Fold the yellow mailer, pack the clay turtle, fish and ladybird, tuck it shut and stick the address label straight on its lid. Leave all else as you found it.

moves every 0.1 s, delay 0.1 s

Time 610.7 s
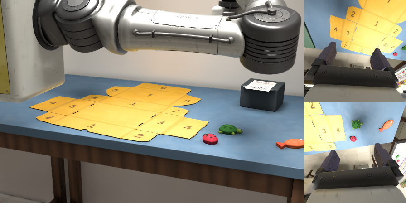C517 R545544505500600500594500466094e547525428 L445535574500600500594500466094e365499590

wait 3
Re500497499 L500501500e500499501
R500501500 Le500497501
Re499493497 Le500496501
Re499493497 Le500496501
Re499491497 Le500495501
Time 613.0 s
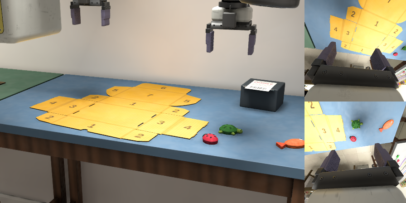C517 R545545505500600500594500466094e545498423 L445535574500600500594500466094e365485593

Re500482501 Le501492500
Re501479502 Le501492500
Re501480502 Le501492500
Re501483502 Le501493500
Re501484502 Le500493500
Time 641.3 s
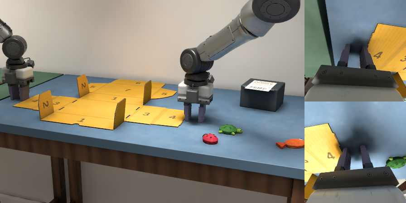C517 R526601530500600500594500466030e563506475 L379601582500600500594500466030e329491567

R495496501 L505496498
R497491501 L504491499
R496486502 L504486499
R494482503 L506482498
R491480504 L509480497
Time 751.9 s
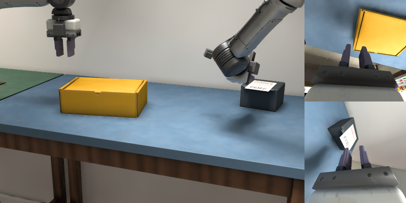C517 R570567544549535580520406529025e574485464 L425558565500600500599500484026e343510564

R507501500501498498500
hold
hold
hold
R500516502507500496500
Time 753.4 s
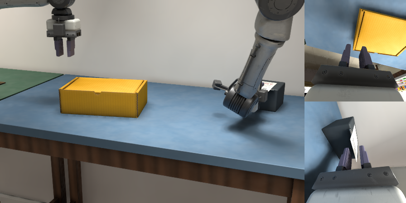C517 R578582551548506588503400505025e563505476 L425558565500600500599500484026e343510564

hold
hold
hold
R500500500500500500475
hold
hold
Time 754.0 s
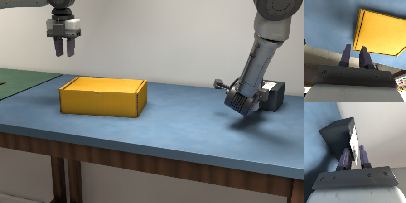C517 R579582553548506588503400506025e563506477 L425558565500600500599500484026e343510564

hold
hold
hold
hold
hold
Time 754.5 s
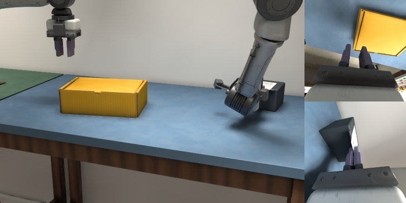C517 R579582553548506588503400505000e563506477 L425558565500600500599500484026e343510564

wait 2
R499493498
R497484496e509486495
R494476489e514479489
R491472484
R489476485501499500500
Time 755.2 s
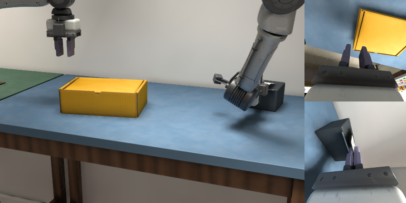C517 R578576551548506587503400506000e566501475 L425558565500600500599500484026e343510564

R486483489501497500500
R482490496500493500500
R479493500500491500500
R476495502500489500500
R473496503500487500500e501501495
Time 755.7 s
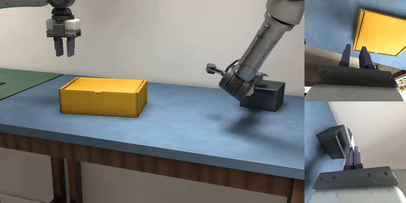C517 R570568547541506591503400506000e571494468 L425558565500600500599500484026e343510564

R471496505500485500500
R469496506500483500500
R467496507501482500500
R466497507501482500500
R465497507500481500500e500500500
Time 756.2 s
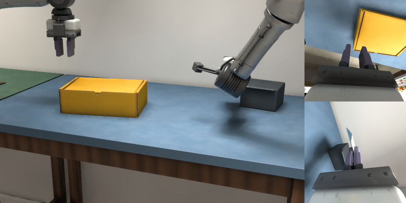C517 R554566549515506599501400506000e571494467 L425558565500600500599500484026e343510564

R464497508500480500500
R464498507500481500500
R464497507500481500500
R464498507500481500500
R465499506500482500500e497502510
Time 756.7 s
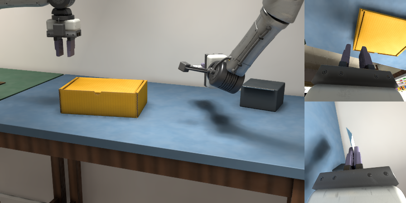C517 R535564553481506598499400505000e570494471 L425558565500600500599500484026e343510564

R466499505500483500500e496503510
R466499504500484500500
R466499504500484500500
R466501504500483500500
R466501503500483500500e493503518
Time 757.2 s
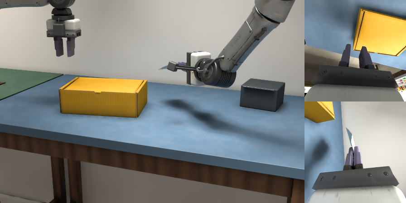C517 R517564556452506587497400505000e568495477 L425558565500600500599500484026e343510564

R466501504500483500500e492504518
R465502503499482500500
R465502503499482500500e488502525
R465502504500482500500e487504523
R465502502500481501500e484504527
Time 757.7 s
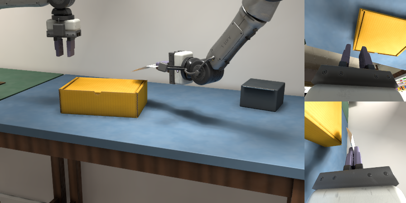C517 R501564557429506570496400504000e563496489 L425559565500600500599500484026e343510564

R465503502500481500500
R465502503500481500500
R465503503500481500500
R465503502500481500500
R468503502500483500500
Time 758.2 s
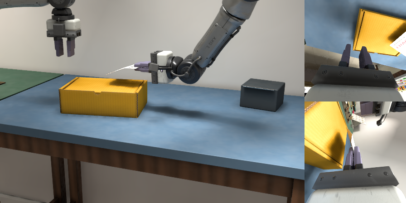C517 R481566559408505539495400503000e553496505 L425558565500600500599500484026e343510564

R473503502500486500500
R481502501500489500500
R488502500500493500500
R495501500
hold
